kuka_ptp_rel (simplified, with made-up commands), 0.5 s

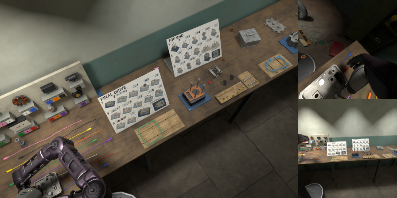R joints 76 -10 -110 80 -94 49 172, 331 208 133, -2 -27 -96, -19 95 -26, 76, tips 12 -5 104, 18 83 105, 3 84 105, -11 84 102, -23 82 89. Torso joints 794. Base. Camera -117 -335 1407, 44 -19 -88, -49 -87 -5

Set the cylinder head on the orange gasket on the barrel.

PTP_REL {A1 -12.52, A2 0.09, A3 5.68, A4 -8.71, A5 -8.83, A6 3.95, A7 -7.27}
